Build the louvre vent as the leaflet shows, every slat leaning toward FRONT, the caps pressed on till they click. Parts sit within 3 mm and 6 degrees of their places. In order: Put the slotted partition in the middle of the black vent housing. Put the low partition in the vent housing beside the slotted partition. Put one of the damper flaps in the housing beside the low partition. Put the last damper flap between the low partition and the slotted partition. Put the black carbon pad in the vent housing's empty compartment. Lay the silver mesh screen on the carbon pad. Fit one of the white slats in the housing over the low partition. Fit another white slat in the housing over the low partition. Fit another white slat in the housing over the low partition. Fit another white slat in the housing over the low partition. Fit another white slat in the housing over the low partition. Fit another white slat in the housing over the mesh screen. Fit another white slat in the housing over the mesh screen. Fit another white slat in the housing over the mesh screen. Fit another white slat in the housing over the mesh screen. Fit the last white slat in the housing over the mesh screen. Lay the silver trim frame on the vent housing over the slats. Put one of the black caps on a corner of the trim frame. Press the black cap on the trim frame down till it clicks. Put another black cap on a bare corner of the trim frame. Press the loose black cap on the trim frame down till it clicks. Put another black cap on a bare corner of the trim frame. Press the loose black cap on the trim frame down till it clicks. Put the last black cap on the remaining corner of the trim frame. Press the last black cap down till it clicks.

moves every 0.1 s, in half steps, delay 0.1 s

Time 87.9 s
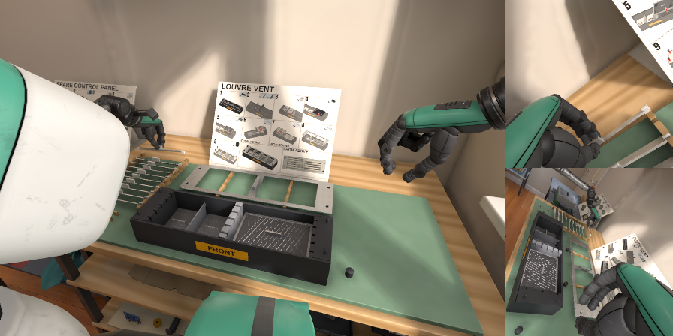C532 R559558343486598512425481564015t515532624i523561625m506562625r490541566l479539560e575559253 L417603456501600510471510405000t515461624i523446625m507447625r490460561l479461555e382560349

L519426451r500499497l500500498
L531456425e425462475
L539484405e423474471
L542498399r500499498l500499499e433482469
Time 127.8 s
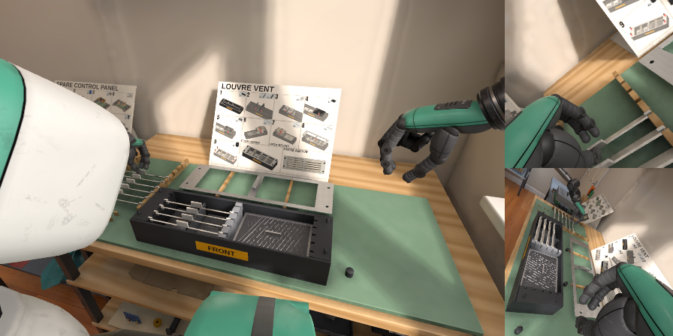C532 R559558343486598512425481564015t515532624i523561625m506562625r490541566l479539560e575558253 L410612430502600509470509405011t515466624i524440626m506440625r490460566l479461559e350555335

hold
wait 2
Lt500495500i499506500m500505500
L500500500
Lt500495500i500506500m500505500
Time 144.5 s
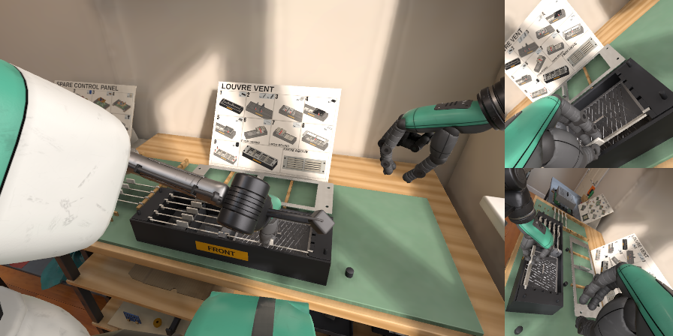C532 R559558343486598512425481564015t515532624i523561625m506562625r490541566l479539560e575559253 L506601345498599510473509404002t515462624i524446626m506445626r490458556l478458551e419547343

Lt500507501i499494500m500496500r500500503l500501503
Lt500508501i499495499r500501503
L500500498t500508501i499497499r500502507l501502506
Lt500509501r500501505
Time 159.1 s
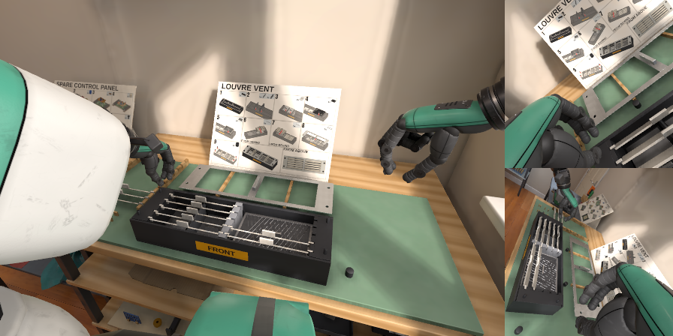C532 R559558343486598512425481564015t515532624i523561625m506562625r490541566l479539560e575559253 L440593389503599510468511406011t515466624i523440625m506441625r490459566l479460559e351552336

L409498554e454512462
L407498552500498500500e460508463
L407500554
L413502551500498500500
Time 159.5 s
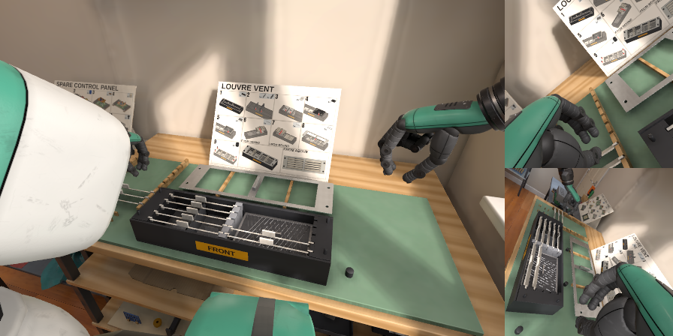C532 R559558343486598512425481564015t515532624i523561625m506562625r490541566l479539560e575559253 L420593401502599510469510405011t515466624i523440625m506441625r490459566l479460559e341554328

L420520546
L437532538500498500500
L459548524
L479552511
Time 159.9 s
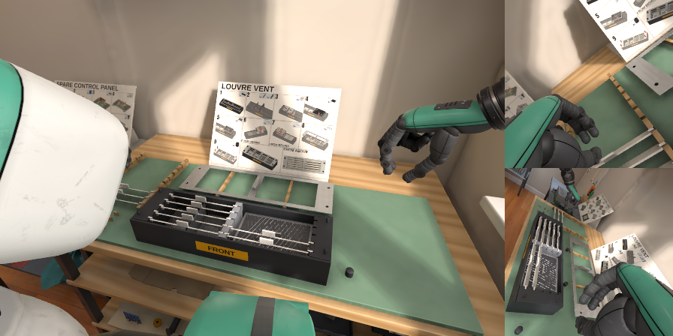C532 R559558343486598512425481564015t515532624i523561625m506562625r490541566l479539560e575558253 L405598410502600509470509405011t515466624i523440625m506441625r490459566l479460559e336557323

L492544503500498500500
L500528500
L502512500
hold
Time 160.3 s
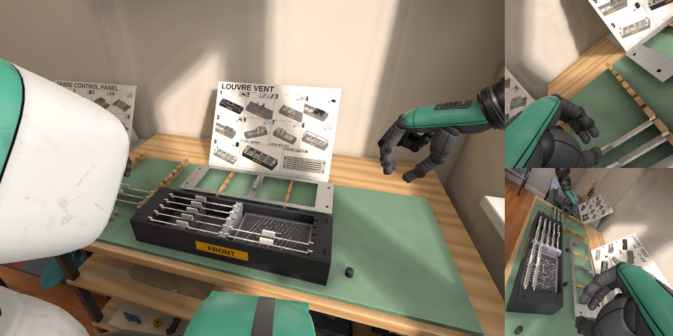C532 R559558343486598512425481564015t515532624i523561625m506562625r490541566l479539560e575558253 L404606411502600509471509405011t515466624i523440625m506441625r490459566l479460559e336560322

hold
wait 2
L500510500
L500520500
L498526500
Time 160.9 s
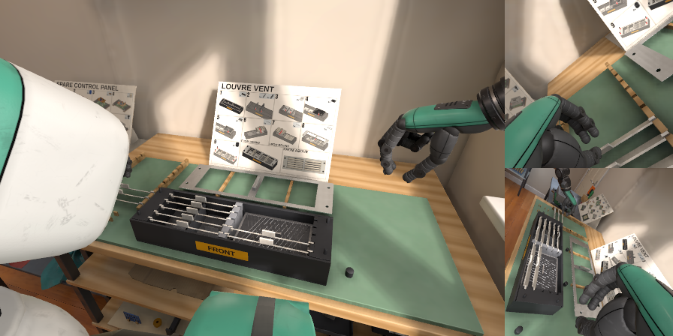C532 R559558343486598512425481564015t515532624i523561625m506562625r490541566l479539560e575558253 L404607411502600509471509405011t515466624i523440625m506441625r490459566l479460559e336560322

L500524500
L500520500e500498500
L500514500
hold
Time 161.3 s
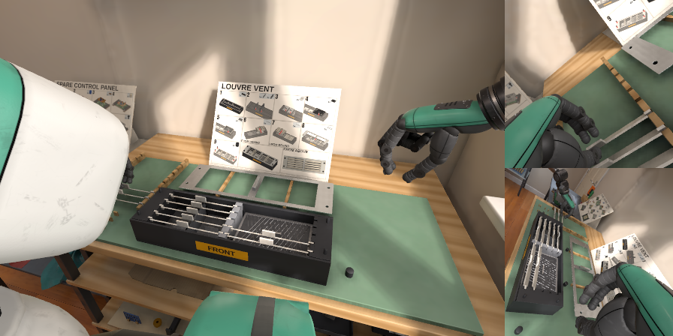C532 R559558343486598512425481564015t515532624i523561625m506562625r490541566l479539560e575558253 L404612411502600509471509405011t515466624i523440625m506441625r490459566l479460559e336561323

hold
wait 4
L500498498
hold
L500498500
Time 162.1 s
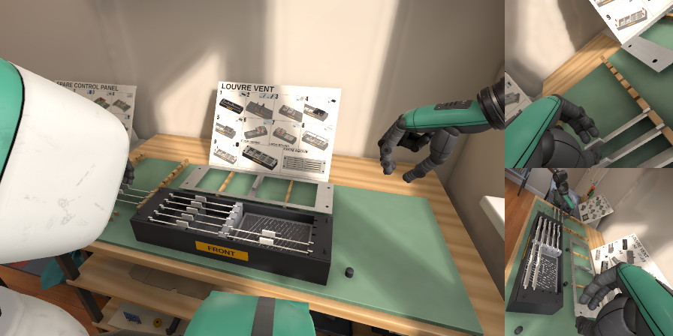C532 R559558343486598512425481564015t515532624i523561625m506562625r490541566l479539560e575558253 L404613411502600509471509405011t515466624i523440625m506441625r490459566l479460559e336561322

hold
Lt500498500i500502500m500502500
Lt500496500i500504500m500504500
Lt500496500m500504500
Lt500496500i500504500m500504500
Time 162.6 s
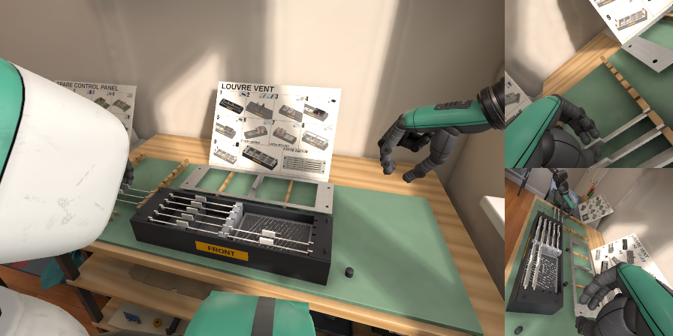C532 R559558343486598512425481564015t515532624i523561625m506562625r490541566l479539560e575558253 L404613411502600509471509405006t515464624i523443625m506443625r490459566l479460559e336561322

Lt500496500i500504500m500504500
Lt500499500i500505500m500505500
Li500502500m500501500
Lt501493498i500502499m500502499r500500499
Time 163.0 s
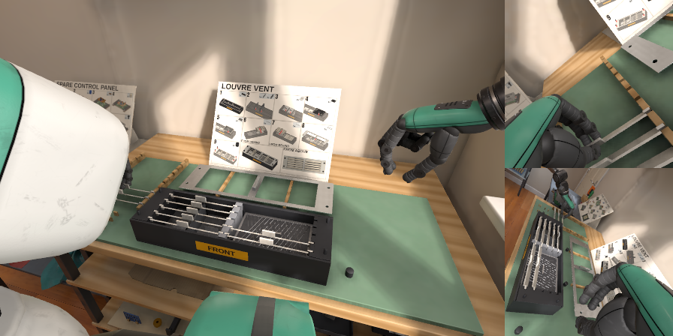C532 R559558343486598512425481564015t515532624i523561625m506562625r490541566l479539560e575558253 L404613411502600509471509405002t515463625i524447626m506447626r490459566l479460559e336561322

Lt501486495i499503498m500503497r500500497l500500498
Lt501483494i499505498m500505497
Lt501485495i499506498m499506497r500500497l500500497
L500498500i498507497m499507496r500500497
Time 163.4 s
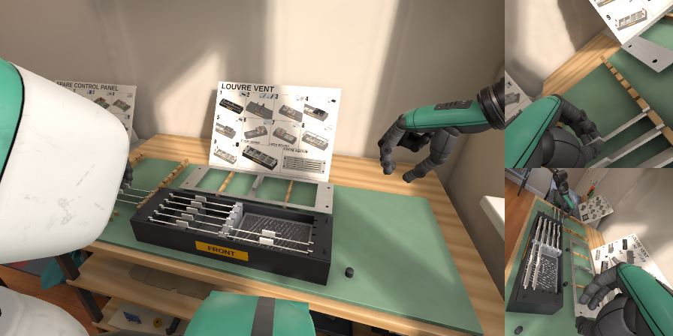C532 R559558343486598512425481564015t515532624i523561625m506562625r490541566l479539560e575558253 L404613411502600509471509405000t515460624i524446625m507446625r490459563l479460557e336561322

L500494500i498507497l501499498
L500482500r500500497l501499498
L500468500
L500450498m500507497r500500497l500500498
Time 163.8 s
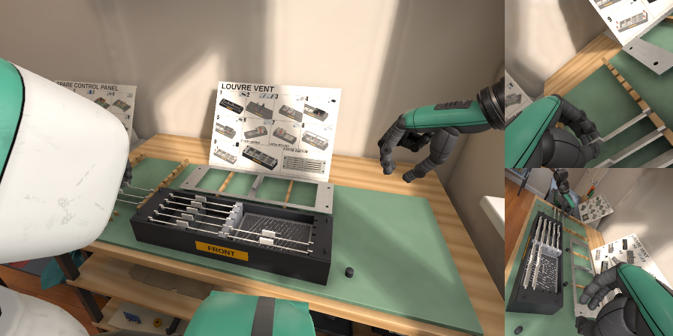C532 R559558343486598512425481564015t515532624i523561625m506562625r490541566l479539560e575558253 L404610411502600509471509405000t515460624i523446625m506446625r491459560l479459554e336561322

L503434495
L517418489r499499498l500500498
L536416481500502500500
L562440467e519474519
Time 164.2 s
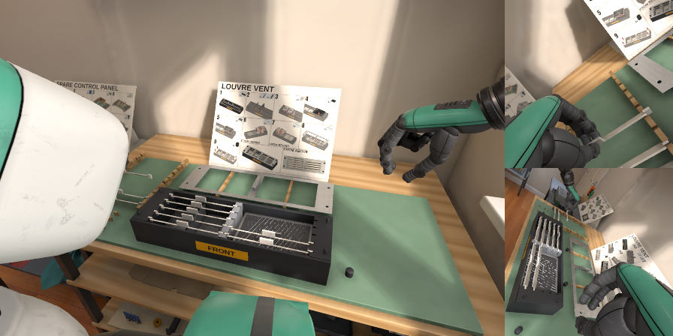C532 R559558343486598512425481564015t515532624i523561625m506562625r490541566l479539560e575558253 L406595410502600510471510405000t515460624i523446625m507446625r490459557l479459552e336558323

L586472455t502486495r500499499l500499499e524480525
L598492449e533482532
L600496449
L597500447r500499499
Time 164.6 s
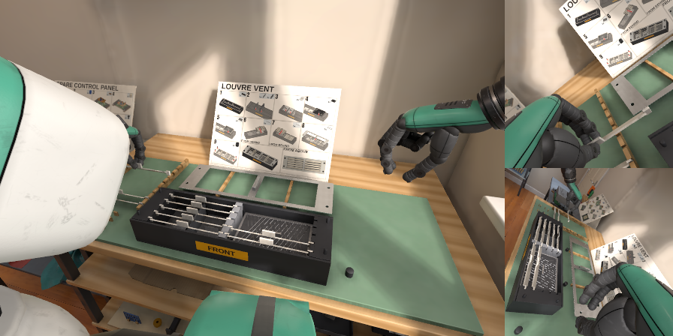C532 R559558343486598512425481564015t515532624i523561625m506562625r490541566l479539560e575558253 L424589400502599510470510405000t515460624i523446625m507446625r490458556l478458551e341553328

L597502447
L598500449
L600500449500502502500e565482541
L600500449e575478540
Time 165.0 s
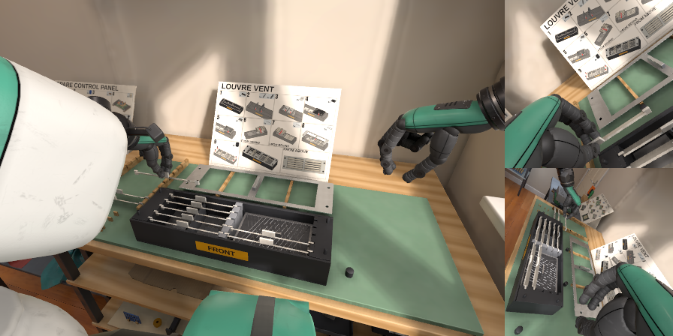C532 R559558343486598512425481564015t515532624i523561625m506562625r490541566l479539560e575558252 L445590389503599510470510405000t515460624i523446625m507446625r490457556l478458551e352551336

L598500449e580484537
L598500449e586484532
L597500447e591486527
L597500447e592486521
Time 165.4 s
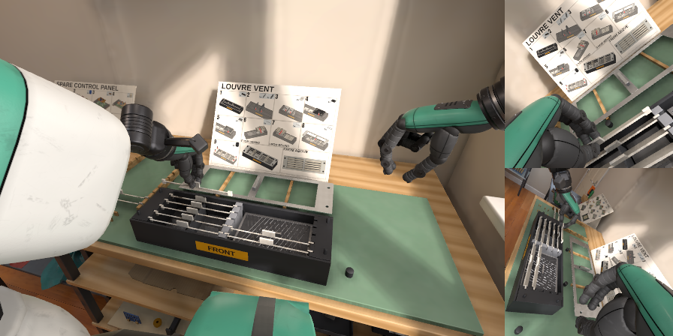C532 R559558343486598512425481564015t515532624i523561625m506562625r490541566l479539560e575559253 L466590378502599510470510405000t515460624i523446625m507446625r490457556l478458551e369547344

L598500449e597486514
L598500449502500500500
L597500447
L594500450
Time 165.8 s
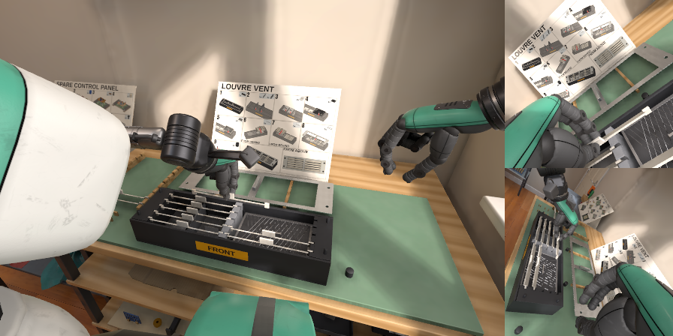C532 R559558343486598512425481564015t515532624i523561625m506562625r490541566l479539560e575559253 L487590367502599511470511405000t515460624i523446625m507446625r490457556l478458551e391544347

L588502453e589492487
L575506461
L560512467
L536522481
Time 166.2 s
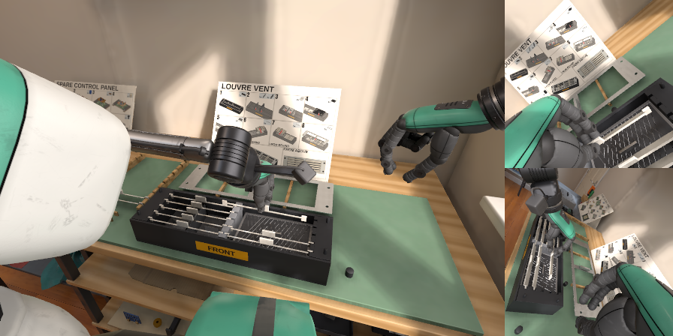C532 R559558343486598512425481564015t515532624i523561625m506562625r490541566l479539560e575559253 L505591357502599511470511405000t515460624i523446625m507446625r490457556l478458551e410543345

L515526492
L504518499
hold
L500500498
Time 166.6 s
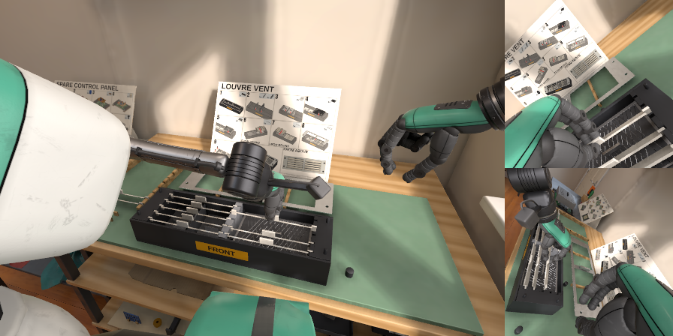C532 R559558343486598512425481564015t515532624i523561625m506562625r490541566l479539560e575559253 L509595356502599511470511405000t515460624i523446625m507446625r490457556l478458551e416546344

hold
hold
hold
L498504502498500500500
L496508503496500501500
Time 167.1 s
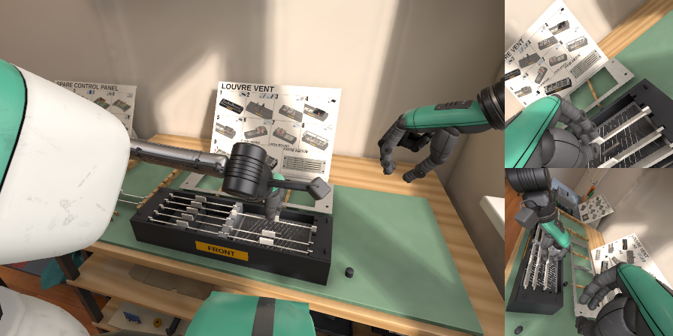C532 R559558343486598512425481564015t515532624i523561625m506562625r490541566l479539560e575559253 L509595355502599511470511405000t515460624i523446625m507446625r490457556l478458551e416546344

L498508502496498501500
L498506500
hold
hold
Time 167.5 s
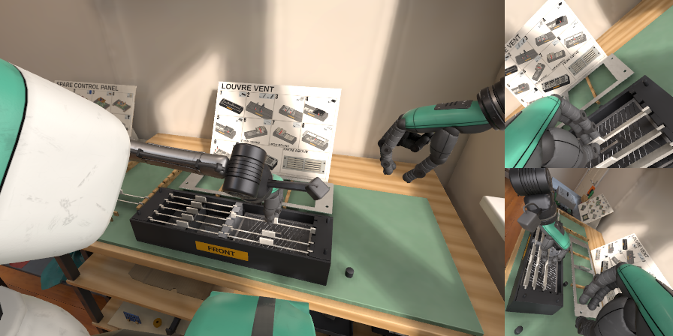C532 R559558343486598512425481564015t515532624i523561625m506562625r490541566l479539560e575559253 L508597356502600508470509405000t515460624i523446625m507446625r490457556l478458551e416547344

hold
L500504500
L500508500
L500510500500500498500
L500512500
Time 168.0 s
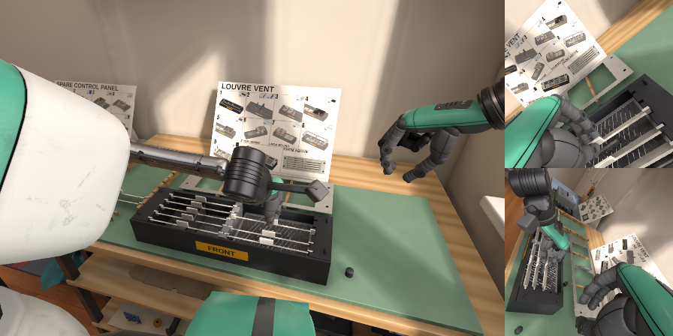C532 R559558343486598512425481564015t515532624i523561625m506562625r490541566l479539560e575559253 L508598356502600509470509405000t515460624i523446625m507446625r490457556l478458551e416547344

L500514500
L500514500
L500510500
hold
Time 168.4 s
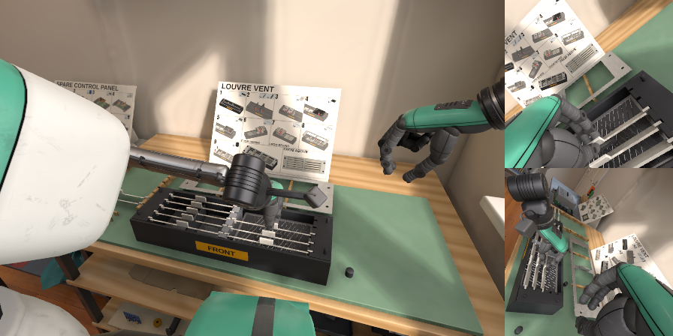C532 R559558343486598512425481564015t515532624i523561625m506562625r490541566l479539560e575559253 L508601356503600508470509405000t515460624i523446625m507446625r490457556l478458551e415549345

hold
hold
Lt501493498i500503499m499504499
Lt500499500i500501500m500501500
Lt500501500i500499500m500499500
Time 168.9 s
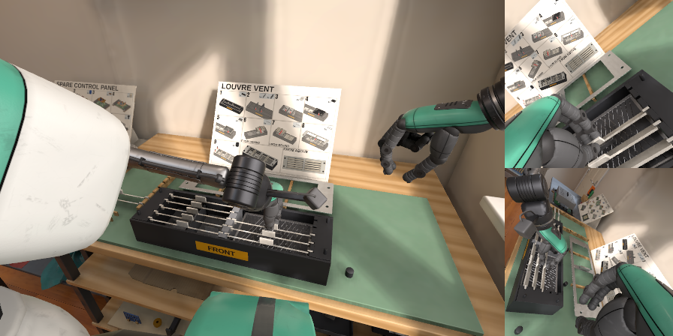C532 R559558343486598512425481564015t515532624i523561625m506562625r490541566l479539560e575559253 L508601356503600508470509405000t515461624i524446625m507446625r490457556l478458551e415549345

Lt500501500i499498500m500498500
Lt500502500i500497500m500497500
Lt500502500i500497500m500497500
Lt500503500i500497500m500497500
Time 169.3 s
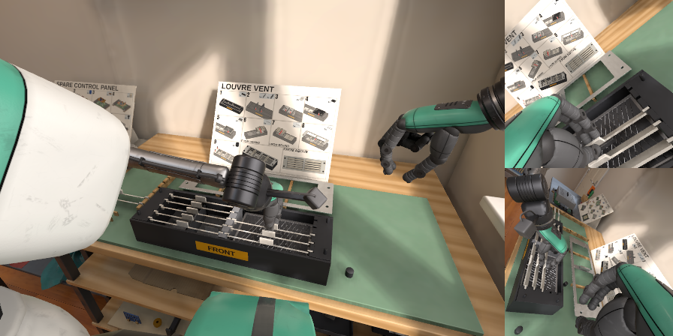C532 R559558343486598512425481564015t515532624i523561625m506562625r490541566l479539560e575559253 L508601356503600508470509405004t515463625i523444625m507444626r490457556l478458551e415549345

Lm500497500r500502502l500501502
Lr500503503l501503503
Lt500502500
L500490498r500500502l501501502
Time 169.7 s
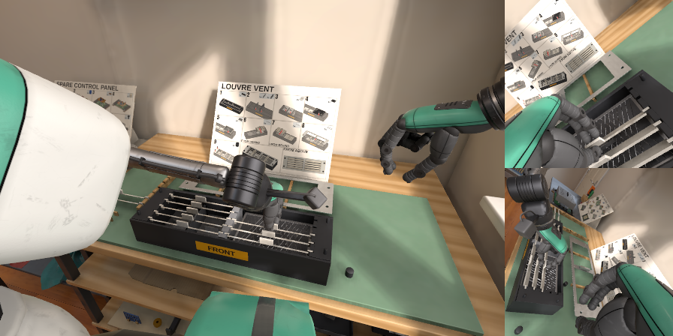C532 R559558343486598512425481564015t515532624i523561625m506562625r490541566l479539560e575559253 L508601356503600508470509405009t515465625i523441625m507440626r490459558l478460553e415549345

L500476498
L488464504r500500501l500499502
L468460515r500500502l500500503e468478505
L441468525i500499500l500500503e439480511
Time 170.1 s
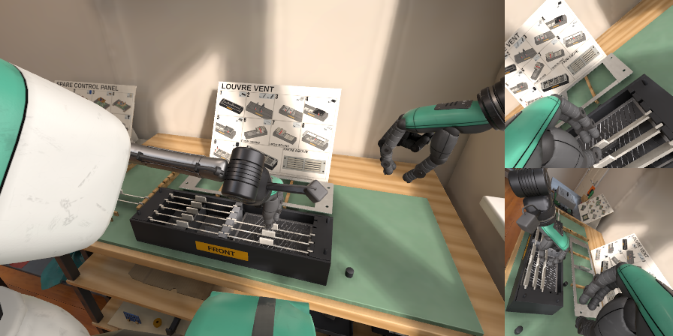C532 R559558343486598512425481564015t515532624i523561625m506562625r490541566l479539560e575559253 L508597356503600509470509405011t515466625i523441625m507440626r490460560l479461555e414548345

L416482537r500500502l500500503e413490515
L401494545r500500502l500500502e399500513
L396498548r500500502l500500502e394502506
L396500546r500500502
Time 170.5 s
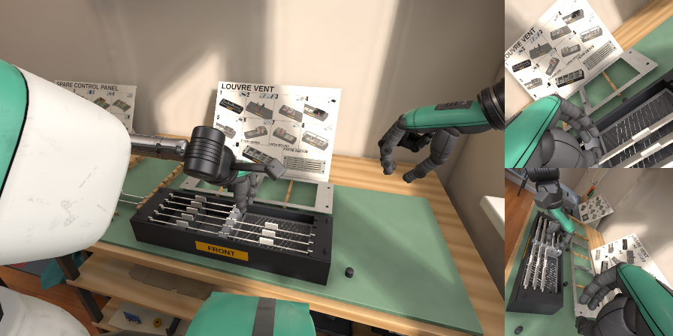C532 R559558343485598512425481564015t515532624i523561625m506562625r490541566l479539560e575559253 L492592363503600509470509405011t515466625i523440625m507440626r490460563l479461558e397545347

L396500546r500500502
L398498545r500500502
L398498545e401510474
L398500545e402506466
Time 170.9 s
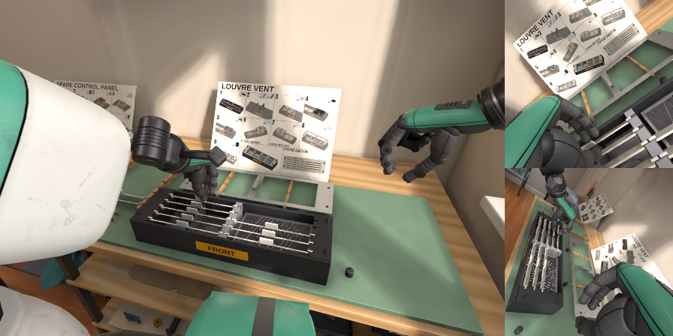C532 R559558343485598512425481564015t515532624i523561625m506562625r490541566l479539560e575559253 L469593373503600509470509405011t515466625i523440625m507440626r490460565l478461560e374548346

L396498546
L396498548
L398498547
L398500545e428516450
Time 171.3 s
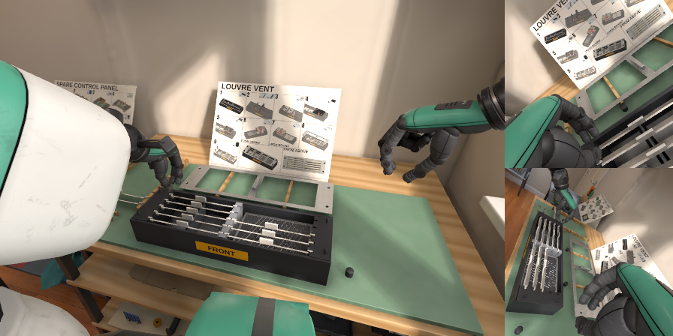C532 R559558343485598512425481564015t515532624i523561625m506562625r490541566l479539560e575559253 L447592384502600509470509405011t515466625i523440625m507440626r490460566l478461560e354550338

L398500545e434510447
L396498546502500500500e444508448
L396498548
L400504545
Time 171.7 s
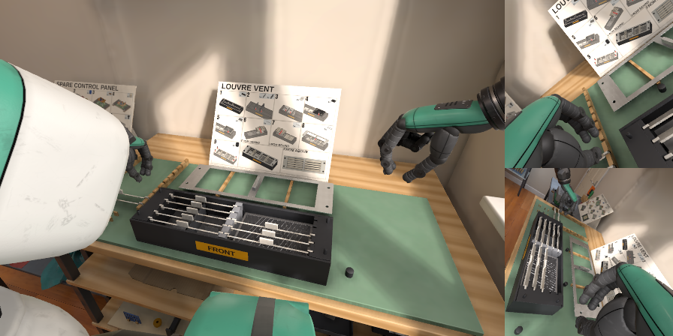C532 R559558343485598512425481564015t515532624i523561625m506562625r490541566l479539560e575559253 L425593394502600509470509405011t515466625i523440625m507440626r490460566l478461560e340553327

L407514542
L424526535
L449546524
L473552512
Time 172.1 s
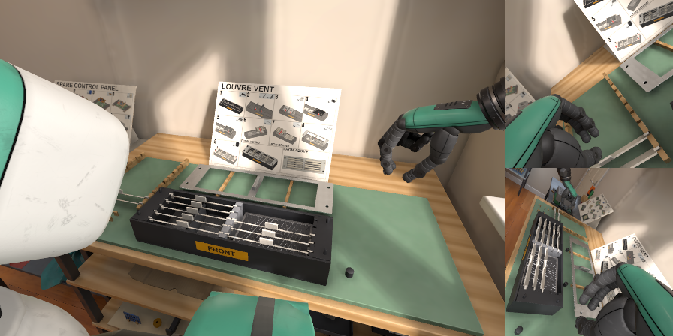C532 R559558343486598512425481564015t515532624i523561625m506562625r490541566l479539560e575559253 L405596403502600509470509405011t515466625i523440625m507440626r490460566l478461560e333557319

L491548505
L498532500
hold
L500502498
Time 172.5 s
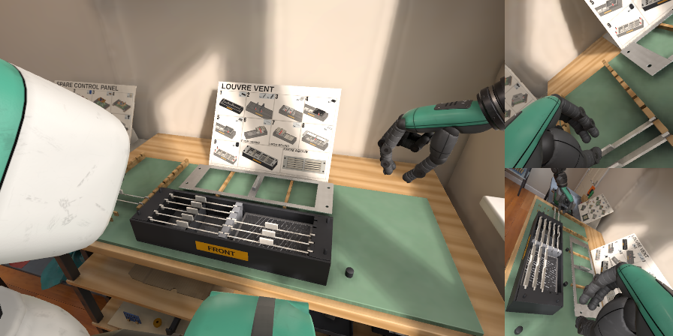C532 R559558343486598512425481564015t515532624i523561625m506562625r490541566l479539560e575559253 L402605404502600509470509405011t515466625i523440625m507440626r490460566l478461560e332560318

hold
hold
L500510500
L500522500502498500500
